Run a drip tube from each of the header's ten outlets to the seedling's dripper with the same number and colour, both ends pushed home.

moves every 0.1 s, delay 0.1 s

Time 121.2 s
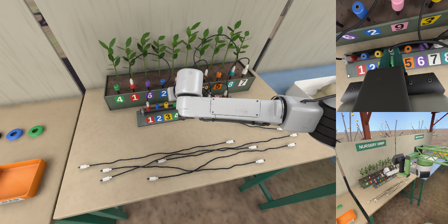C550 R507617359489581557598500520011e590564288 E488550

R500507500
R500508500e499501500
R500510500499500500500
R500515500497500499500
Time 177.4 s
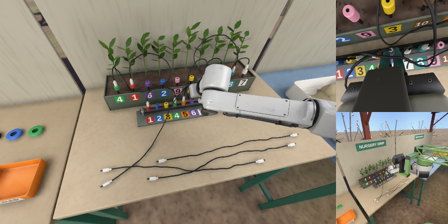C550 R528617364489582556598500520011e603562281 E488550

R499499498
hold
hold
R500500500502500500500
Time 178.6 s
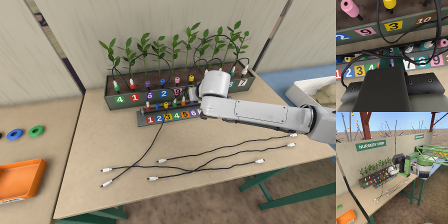C550 R528620364488581558598500520011e603564281 E488550

R500526499
R500523499495500499500
hold
hold
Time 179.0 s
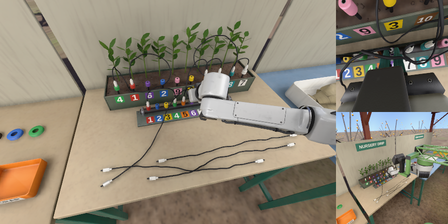C550 R528621364488580558598500520011e603565280 E488550

R500521499
R500509499496500499500
R500498499499500500500
R500495499
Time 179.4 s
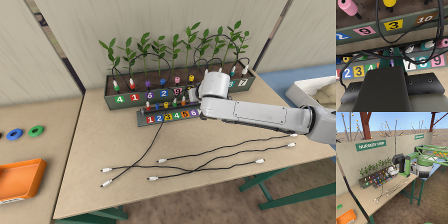C550 R528620363488581558598500520011e604565280 E488550

hold
hold
R500495500501500500510
R500495499501500500508
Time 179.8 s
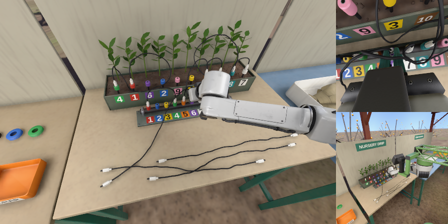C550 R528620364488581557598500520011e603564280 E488550

hold
R500496499
hold
R500496497
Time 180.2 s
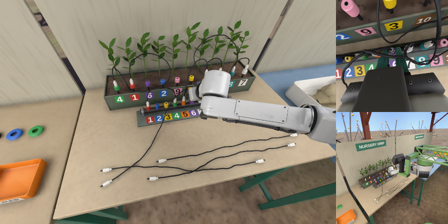C550 R528619364488581558598500520019e604564280 E488550

R501490492499500500500
R503480485497501501500e511486498
R504472477495503502500e514481497
R505464471492505503500e515476497
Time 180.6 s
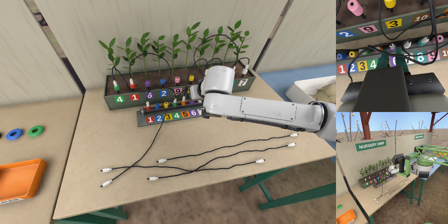C550 R529611358488582555598502518019e608559279 E488550

R504460468489507505500e514475497
R500463466487508506500e510477499
R494471465486508506500
R485481464485509506500
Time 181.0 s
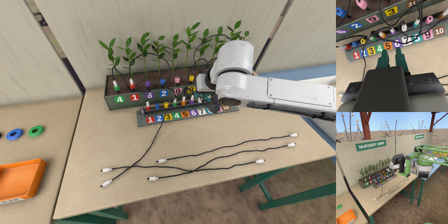C550 R529596344487590542599512506019e612551278 E488550

R479489464484509506500
R474493464483509507500e488498510
R473495464483510507500e487500510
R473495465483510507500e488501509
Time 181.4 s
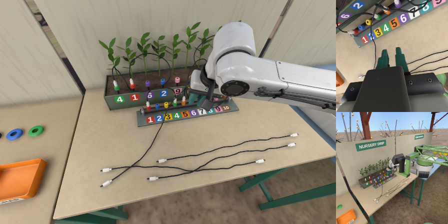C550 R518593327482596520597521486019e608550282 E488550

R473497466483509507500e487506508
R471501469484509507500e485510508
R470506472484510507500
R469511475484510507500
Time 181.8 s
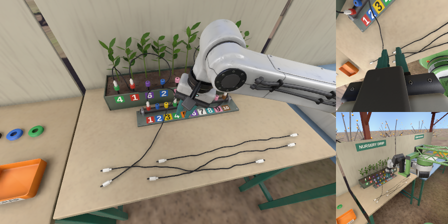C550 R507593316474597503592525470019e602554285 E488550

R468514477484509507500
R467515478484509507500
R467515479484509507500
R467515479484510507500e483522500
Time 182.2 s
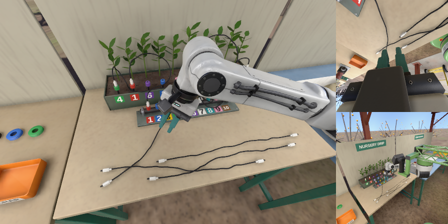C550 R493599306464592485584525452019e594563286 E488550

R467515479484510507500e484522498
R467515479484509507500
R468517479484509507500
R470520480485510507500
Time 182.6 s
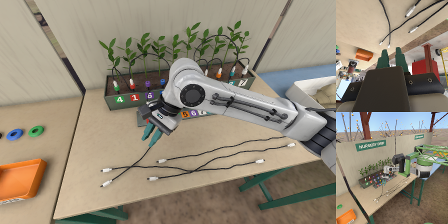C550 R478607296451581468573518434019e586574285 E488550

R472522481485510507500
R473524483484510507500
R473525484484509507500e488531483
R475525484485509507500e489529482
